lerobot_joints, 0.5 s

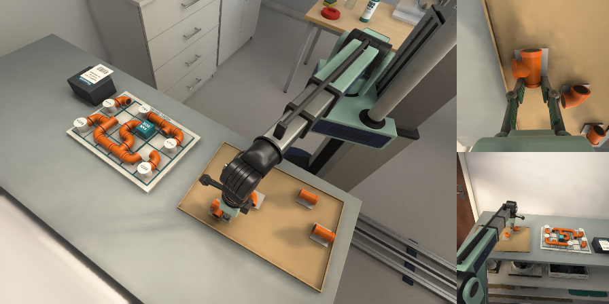R joints -63 88 103 103 0 -88 78, 351 595 33, 0 0 -100, -25 -97 0, 30. Torso joints 610. Base. Camera 361 837 711, 6 -56 -83, -96 -25 10
{"j1.pos": -63.2, "j2.pos": 88.3, "j3.pos": 103.3, "j4.pos": 103.4, "j5.pos": -0.1, "j6.pos": -88.3, "j7.pos": 77.6, "grip.pos": 31, "t1.pos": 610.3, "forward.pos": 0.0, "left.pos": 0.0, "turn_left.pos": 0.0}

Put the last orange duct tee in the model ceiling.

{"j1.pos": -62.8, "j2.pos": 92.1, "j3.pos": 103.3, "j4.pos": 103.3, "j5.pos": 0.0, "j6.pos": -92.0, "j7.pos": 75.9, "grip.pos": 19, "t1.pos": 610.3, "forward.pos": -0.2, "left.pos": 0.1, "turn_left.pos": 0.0}
